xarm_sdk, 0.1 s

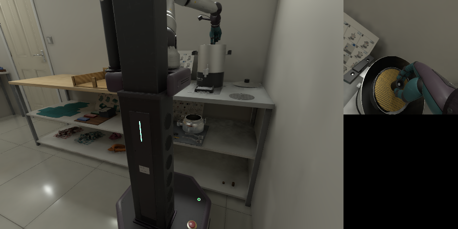R 707 -103 1076, 1 3 -100, 100 1 1, 24, tips 15 27 124, 23 65 126, 6 66 125, -10 42 56, -22 42 51. Base. Camera -594 -298 1044, 86 35 -37, 37 -93 -2
arm.set_servo_cartesian([706.8, -103.4, 1075.6, 179.5, -2.0, 90.4])
arm.set_gripper_position(210)
arm.move_thumb(14.9, 26.8, 124.1)
arm.move_index(23.4, 65.5, 125.6)
arm.move_middle(6.0, 65.6, 125.0)
arm.move_ring(-9.9, 42.4, 56.0)
arm.move_little(-21.9, 42.0, 50.8)
base.move(0.0, 0.0, 0.0)

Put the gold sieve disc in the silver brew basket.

arm.set_servo_cartesian([707.1, -103.5, 1060.9, 179.5, -2.0, 90.4])
arm.set_gripper_position(79)
arm.move_thumb(16.9, 43.2, 119.5)
arm.move_index(22.7, 56.4, 122.8)
arm.move_middle(5.5, 57.2, 122.1)
arm.move_ring(-10.0, 42.7, 55.9)
arm.move_little(-21.2, 41.2, 51.3)
